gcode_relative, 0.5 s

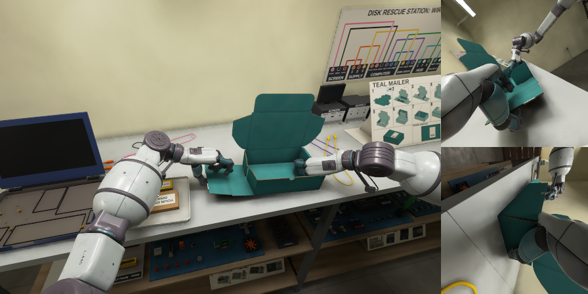R 812 -121 27, 82 -6 -57, 5 100 -4, 3, tips 21 42 155, 30 66 154, 5 64 155. L 803 221 42, -2 -44 -90, 4 90 -44, 27, tips 24 -25 133, 25 -91 136, 8 -54 93. Base. Camera 249 325 586, 80 -16 -58, -21 -98 -2

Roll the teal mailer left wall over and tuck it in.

T1 G91 G1 X0.0 Y4.4 Z0.5 A-3.0 B-0.1 C-0.2 S0.0
T2 G91 G1 X-0.1 Y-11.1 Z23.2 A1.9 B-3.0 C0.0 S26.9
